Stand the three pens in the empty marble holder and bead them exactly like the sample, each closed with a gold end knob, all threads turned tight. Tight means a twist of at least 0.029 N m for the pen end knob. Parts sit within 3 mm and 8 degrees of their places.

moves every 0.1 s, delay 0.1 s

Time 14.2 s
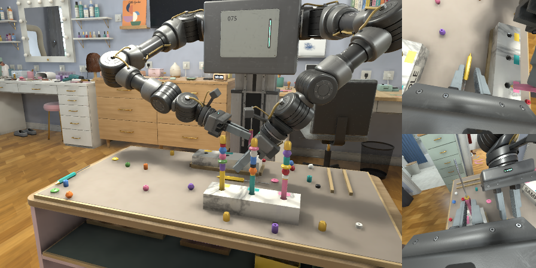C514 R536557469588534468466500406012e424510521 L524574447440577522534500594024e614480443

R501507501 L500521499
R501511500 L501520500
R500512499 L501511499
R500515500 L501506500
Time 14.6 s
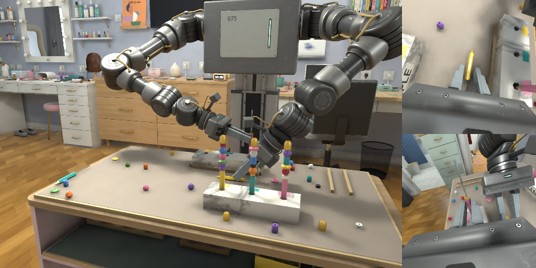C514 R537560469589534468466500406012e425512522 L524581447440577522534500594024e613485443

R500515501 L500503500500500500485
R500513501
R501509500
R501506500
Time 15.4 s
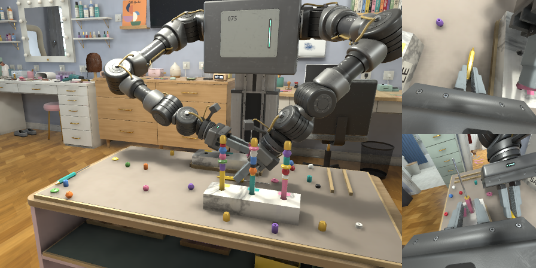C514 R537567469589533468466500406032e427516523 L524582447440577522534500594012e613486444

R500499500
hold
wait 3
R489497501 L500486500
R475494501500503501500 L500471500
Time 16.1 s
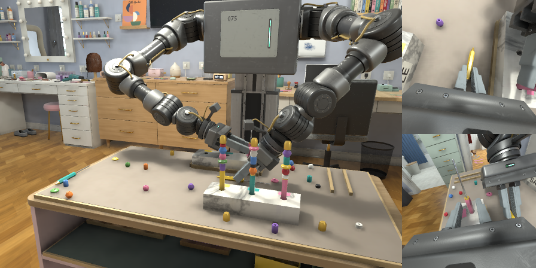C514 R537567469589533468466500406032e427516523 L524582447440577522534500594012e613486444

R458495498501508503500 L499455501499499499500
R446499495502513504500e471485525 L497447504499496497500
R440502492503516505500 L496452504498485489500
R439504490503519506500 L497466504497474480500e471451500
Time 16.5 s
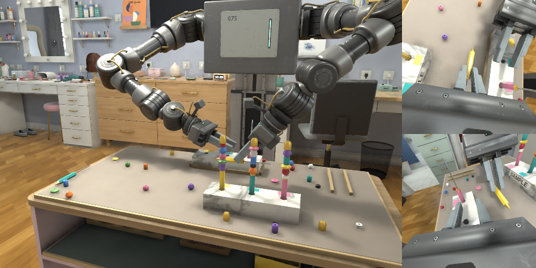C514 R520565468583537459456500410032e417511531 L524565448440578519531500595012e616474442

R438504489504521506500 L496477506498469476500e448453504
R437505489505523506492 L494483508500467475500
R437505489506524506500 L494489511503467475500
R438505490506525505500 L494494514506467475500
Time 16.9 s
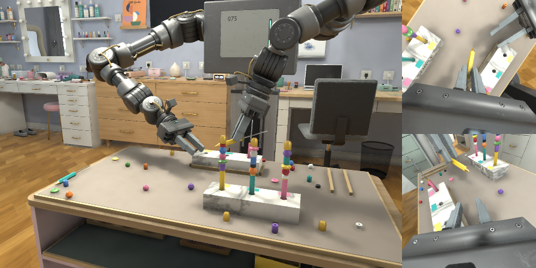C514 R494567464564547439431500428032e407506543 L522553450465594497489499599012e598455444

R438505490507526505500 L494497516509467476500
R437505491508526505500e491487512 L492499518511467477500
R437505492508526504500e492485508 L492501520514467479500
R437505492509526503500 L491502521517467482500
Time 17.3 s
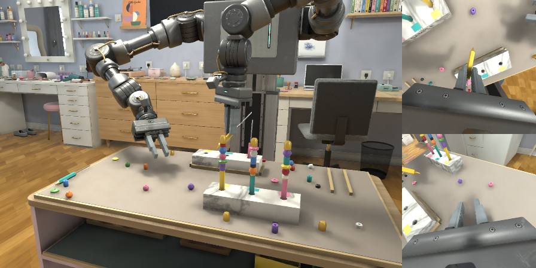C514 R467569460535558426409500458024e402501552 L519551457500600501443499582012e572451452

R438505492509525502500 L490502522519467484500
R438504493508524502500 L488502522520468486500
R438504494508523501500 L486503523522468489500e482523507
R439503494508521500500 L484504524523468493500e495526501
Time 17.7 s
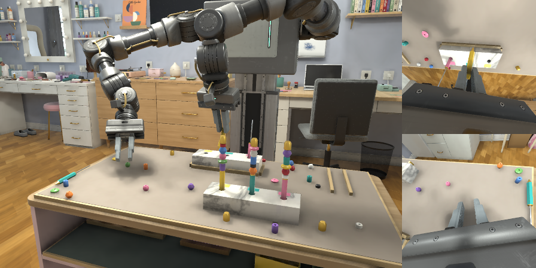C514 R439572457505568427400500494024e400496554 L515552466517593533411500546012e558461458

R439504494507519500500 L482505524524467496500e509534493
R442503494506516500500 L482507522524468498500e520539487
R454504496504512500500 L484509519520475500500e524539489
R467502497503508500500 L486508515515482501500e520534492
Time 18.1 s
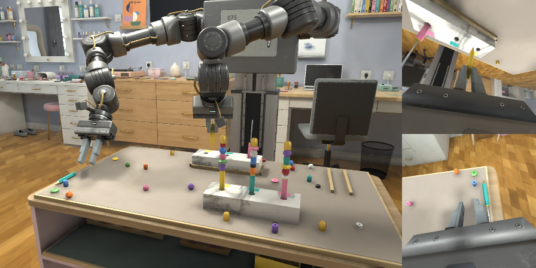C514 R413573454486575435402500522024e400492552 L507554476499574567400500499012e560474456

R483500499 L491504509508490501500
R494499500 L497501503502496501500
hold
hold
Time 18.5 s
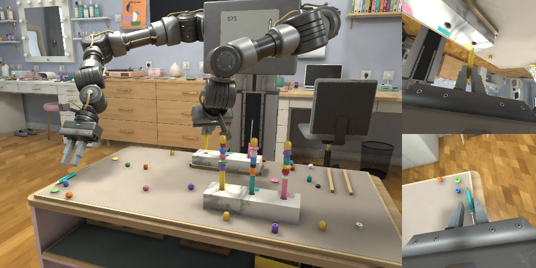C514 R404574454481576438404500529024e400492551 L503556480486564575402501482012e566484454

hold
hold
R501512500 L500504500501500500500
R501522499 L500508500
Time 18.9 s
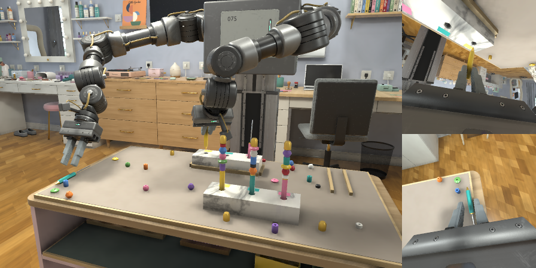C514 R404574453481576438404500529024e400492551 L503556480486564575402500482012e567484454

R500520499 L500512500
R500512500 L500513500
R501505501 L500515501
R500502500500500500485 L500515501
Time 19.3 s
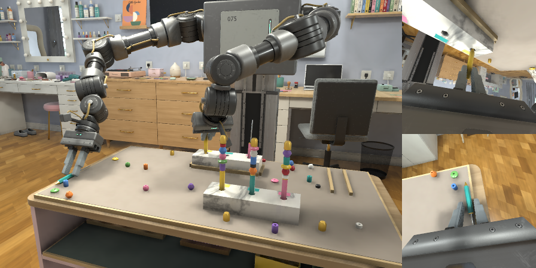C514 R404582453481577438404500529024e401496549 L503562480486564576402501482012e565486455

L500512500
L500509500
L500506500
L500503500500500500520
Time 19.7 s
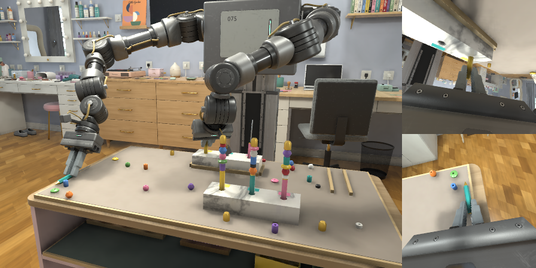C514 R404582453481577438404500529012e402497549 L503567480486564576402501482012e563489457

hold
hold
hold
L501500500
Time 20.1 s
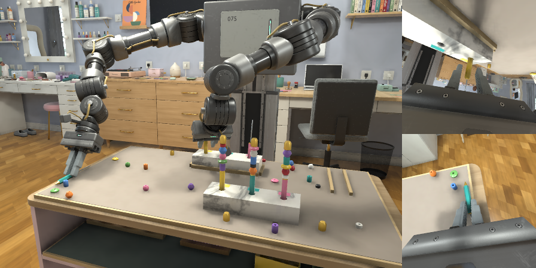C514 R404582453481577438404500529012e402497549 L503567480486564576402501482032e562490458

hold
hold
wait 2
R503488500 L500487500
R509476500501500499500 L503473497
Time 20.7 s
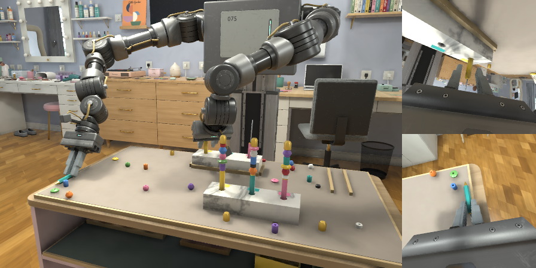C514 R404582453481577438404500529012e402496549 L503567480486564576402501482032e562490458

R526470498506502498500 L513463487497501500500
R543473497512504496500e509481466 L523462475495502500500
R554478495516506495500e518481450 L533472463492504499500
R557483495519507494500 L540485455489505498500
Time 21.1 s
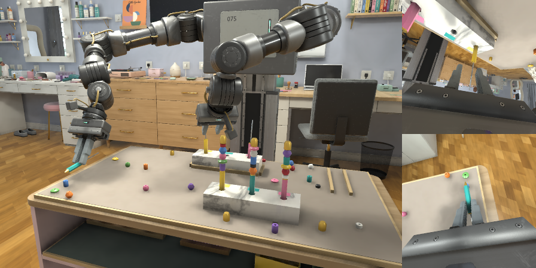C514 R414571453483582445405501531012e402490544 L508553475487567573401500483032e570480452

R559486497522508492500 L542494452487505498500
R559487499523509491500e543479437 L542498452485506498492
R561487499524510489500e549471439 L542500452484506498500
R562487499525510488500e555465443 L543500451483506498500
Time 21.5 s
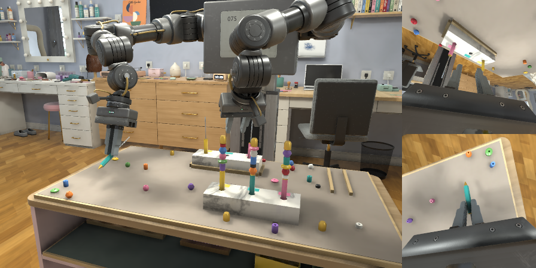C514 R439565451488596473409501542012e416483519 L525549455494580560400500490032e578467448

R562486500525510487500e559465450 L543500451482507499500
R562485500525511486500e564472457 L542501450481507499500
R563484502524511484500e563481465 L541504450481507500500
R563485507523510483500e557488472 L541509451481507500500
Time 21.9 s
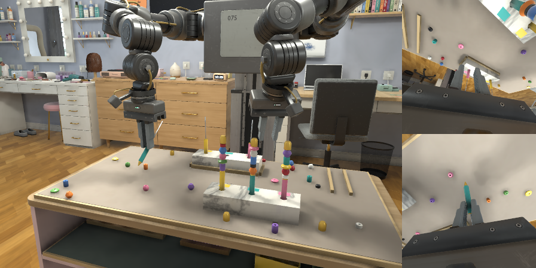C514 R465559451506599509417500556012e440469497 L544549433500593538400500500024e588458446

R562486513521509483500e544494482 L539514452482507501500e530503494
R561488520519509483500e528503491 L538520453483507501500e531513495
R558491528518509483500e508512498 L536527455483506501500e532522496
R555494534517508484500e493516504 L534532457484506502500
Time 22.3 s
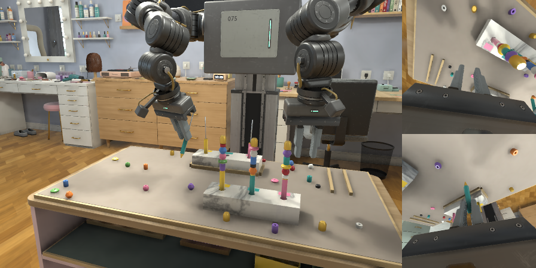C514 R492553456532588536426500567012e459467489 L561555412501599513401500511024e600459443

R552498538515507485500e481523506 L532537459486505502500e524531498
R549502537512506487500 L531536461488504502500e519531498
R535509527508505490500 L525530470491503502500e514525500
R520514516504503494500 L518522478493502501500
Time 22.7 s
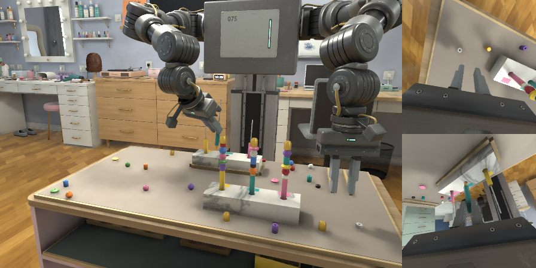C514 R514552470553570548433499574012e454476491 L575570395499600492402500518024e610470442

R508511507 L509512489
R503505503 L502505497
R500500501500500499500 L499500500
hold
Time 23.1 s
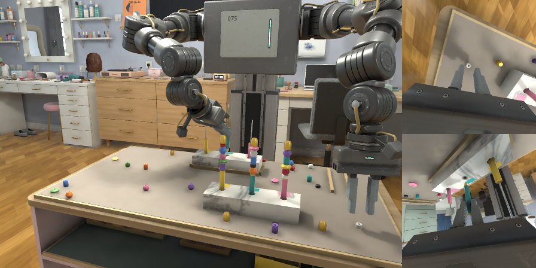C514 R520557474558565549435500576012e453483492 L580576388498599486402501520024e612475442

hold
R500504500 L500510499
R501508500499500501500 L501519498
R501511500 L501518499e497520502
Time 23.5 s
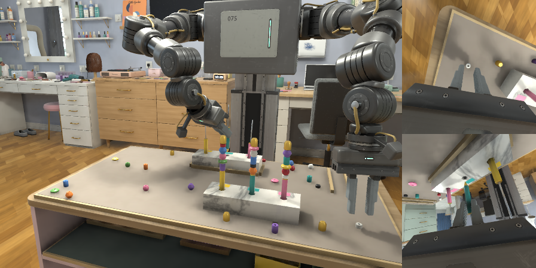C514 R519557474558565549435500576012e453483492 L580577388498599486402500520024e611477442

R500513500 L501511499e500515502
R500515501 L501506500e499506501
R500514501 L500502500500500500486e499502501
R499512500 L499500500
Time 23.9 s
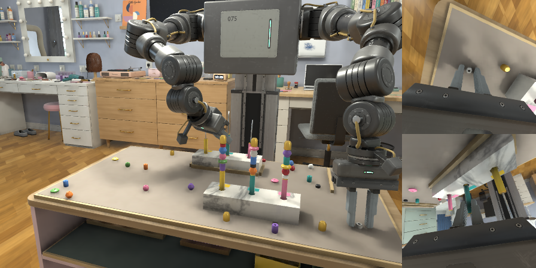C514 R520563474558565549435500576012e454486492 L580583388498599486402501520024e610482443

R500509500
R500506500
R500503500500500500520
L500500500500500500497
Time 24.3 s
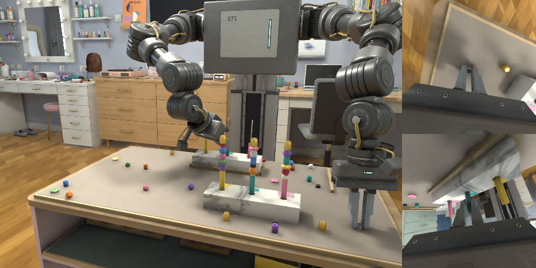C514 R520567474558565549435500576012e456489492 L580583388498599486402500520012e610483443

hold
hold
hold
hold
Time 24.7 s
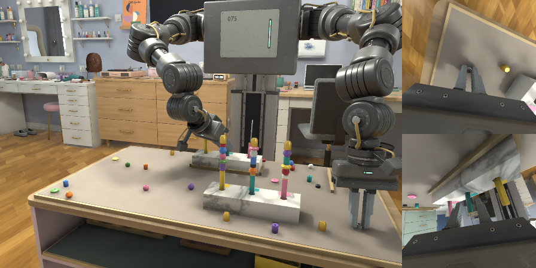C514 R520567474558565549435500576032e456489492 L580583388498599486402500520012e610483443

hold
hold
R494495496 L499487503
R487490493499499502500 L497474507
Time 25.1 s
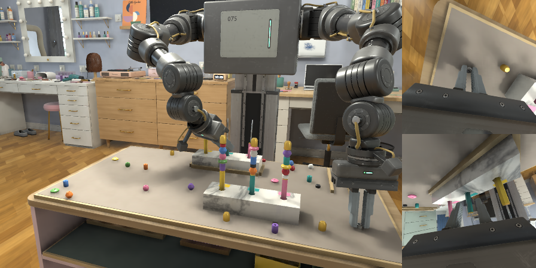C514 R520567474558565549435500576032e456489492 L580583388498599486402500520012e610483443

R478485491495495506500 L490464520500499500500
R472481491491492509500 L481461535
R469479491488490511500 L477463543500499500500
R468480491487489512500 L475467547500498500500e508473501
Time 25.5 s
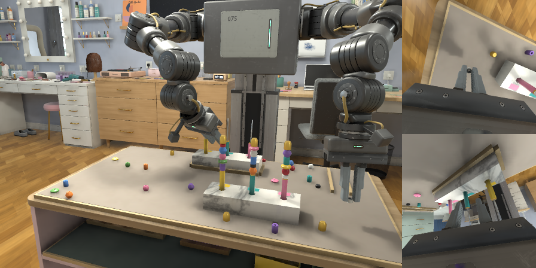C514 R511561470550573548431500572032e455479491 L576570396498599486402500519012e617472442

R469481491486488513500 L473469549501498500500
R471482491485488512500 L472470550501498500500
R472482491485488511500 L473471550501497500500
R472481491484488511500 L472471550
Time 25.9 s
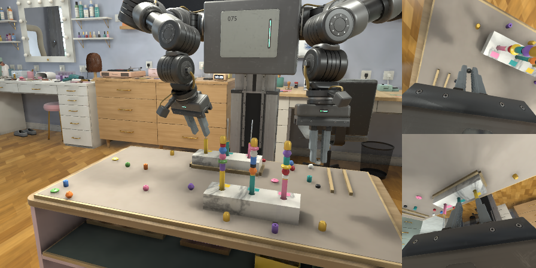C514 R498553467528588537419500559032e452464492 L565556416498599486401500516012e619462443

R471481491483489510500 L473474550501498500500e475471503
R471480490483489509500 L472476552500497500500e467467505
R470478490484489508500 L471480554e461468507
R470477490485489507500 L470485555501498499500e457475508
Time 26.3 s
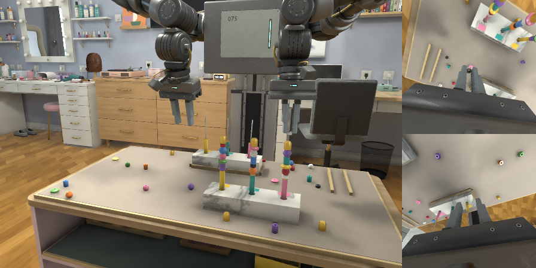C514 R486545463509598517410500544032e446451496 L553544438498599485401500513012e609451444

R475481491489492505500 L470490555e454485509
R482487494493495503500 L471494554501498500500e454492510
R491493497 L476498544e458493512
L483500531e467487513
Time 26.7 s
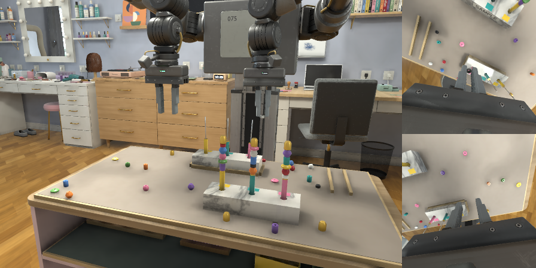C514 R476537459500600502406500534032e439442502 L542539458499599486401500510012e590443448

R501500500500500500500 L491500517e481489510
L498500505e494495504
hold
hold
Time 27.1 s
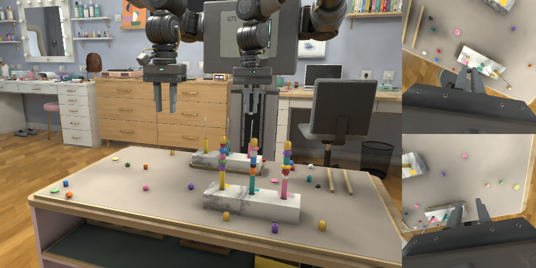C514 R474536459500600500405500532032e439442503 L536539470499599486400500509012e581439452

R500500500 L502505499
L504510498
L503510498
L501509499
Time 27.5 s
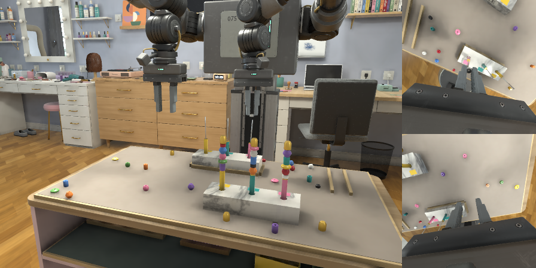C514 R474536459500600500405500532032e439442503 L537541469499599486400500509012e581441451

L500511500
L499515500
L499519499
L499523499
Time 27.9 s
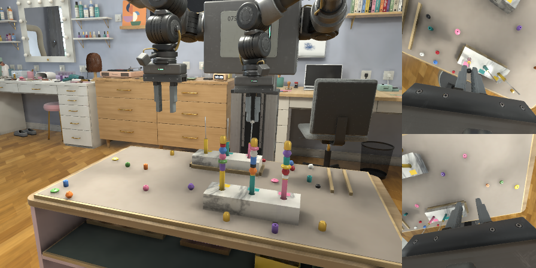C514 R474536459500600500405500532032e439442503 L537546469499599486400500509012e580445450

L498524499
L498524500
L499519500
L499514500
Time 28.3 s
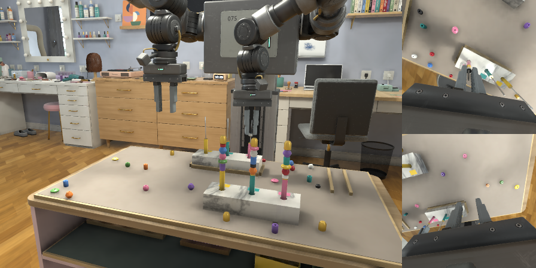C514 R474536459500600500405500532032e439442503 L537557469499599486400500510012e578454449

L499508500
L500504500500500500512
hold
hold
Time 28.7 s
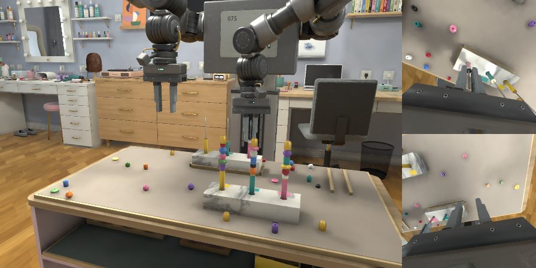C514 R474536459500600500405500532032e439442503 L536561469499599486400500509012e577458449

hold
hold
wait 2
L499490491
L499479479e512480499
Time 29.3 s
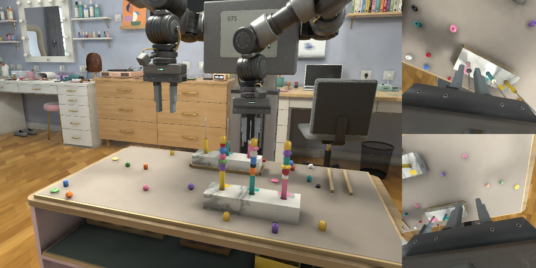C514 R474536459500600500405500532032e439442503 L536561469499599486400500509024e577458449

L500469467500499500500e519472499
L503463458e525470499
L512465452501498500500
L523473451502496500500
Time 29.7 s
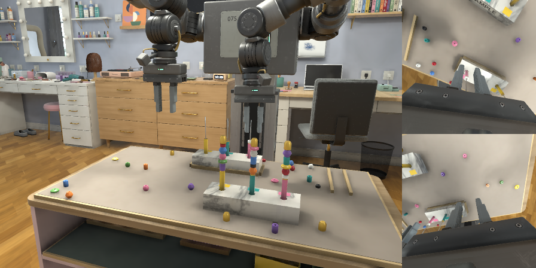C514 R474536459500600500405500532032e439442503 L536549455499599486400500509024e585448448

L535486454502494500500
L544496456502493500500
L549504461502492500500e545503496
L552508464502491500500e543506498
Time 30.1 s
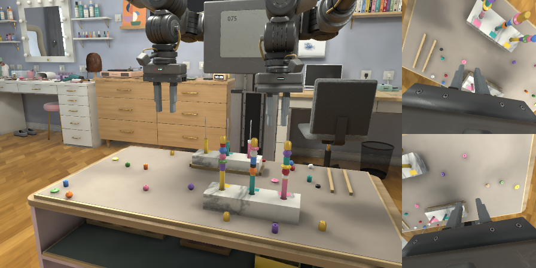C514 R474536459500600500405500532032e439442503 L550542435500599489400500501024e603444446

L552510466502491500500e541507500
L553511466503491500500
L551510466503492500500
L551511466503492500500
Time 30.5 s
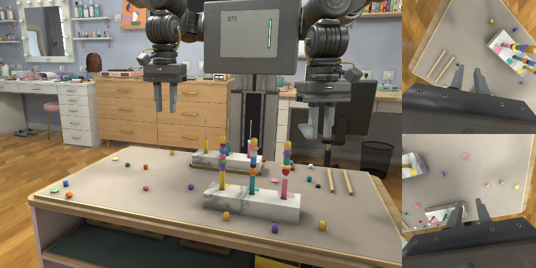C514 R474536459500600500405500532032e439442503 L572545420501600493401500488024e621447445

L551511465502491500500e527520501
L551510466502492501500
L552510466502493501500e517519501
L550510466501494500500e509518500
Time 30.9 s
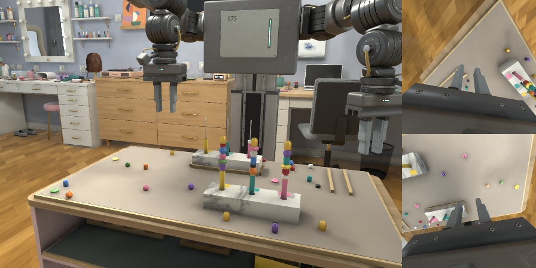C514 R474536459500600500405500532032e439442503 L594550405501600498403500476024e633454446

L541509473501495500500
L528505481
L515502489
hold
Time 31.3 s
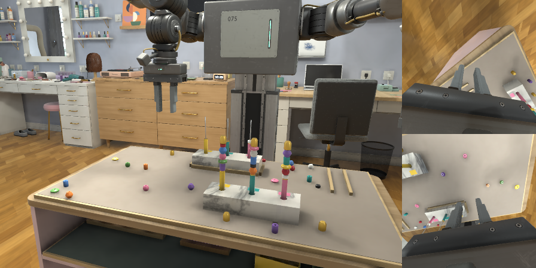C514 R474536459500600500405500532032e439442503 L612554393500600500405500469024e635460446

hold
hold
hold
hold
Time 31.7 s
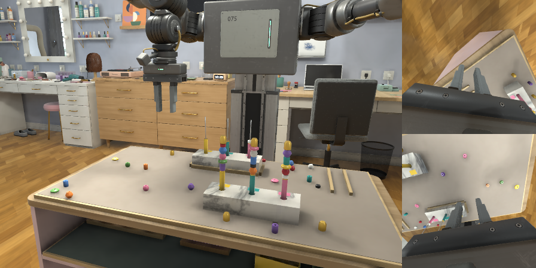C514 R474536459500600500405500532032e439442503 L613554392500600500405500469024e634461446

B500500496
B500500485
B500500468
R498500501 L497499500 B500500452
B500500441
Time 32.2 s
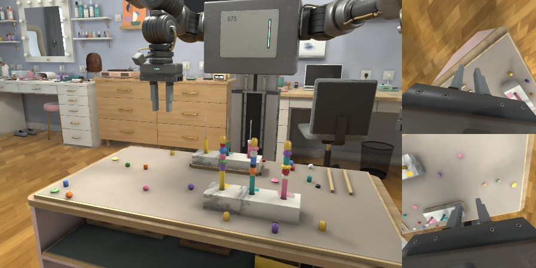C514 R470536463499600500407499537032e436442508 L605554390500600500404500474024e629461442

R497500501 L497499501 B500500435
R499500501 B500500432
L500500500 B500500434
B500500440
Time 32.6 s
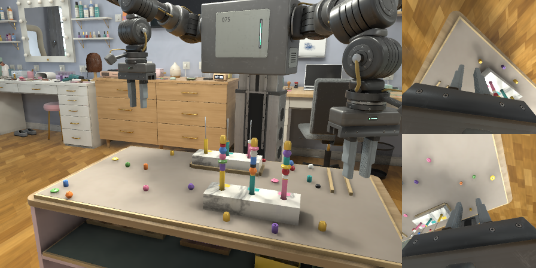C514 R449536481500600500416500554032e425442532 L568554384500600500400500493024e601461430

B500500450
B500500464
L503500500 B500500479
R502499499
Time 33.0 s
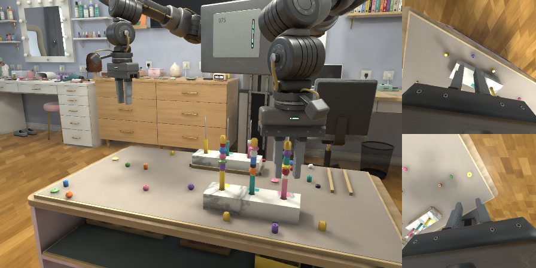C514 R435536499500600500425500566032e420442553 L537554384500600500400500508024e578461425

R502499498 L503500499
hold
hold
hold
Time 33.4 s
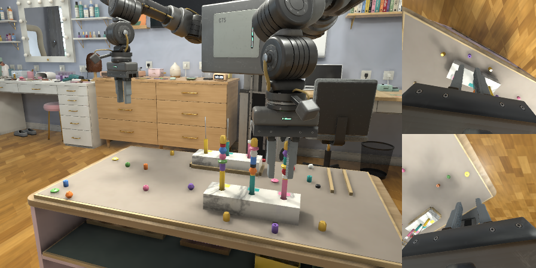C514 R435536500500600500426500567032e420442554 L536554384500600500400500509024e577461425

L499510501
L498523501500501500500e497521498
L497538500e492532499
L497546500e488531502
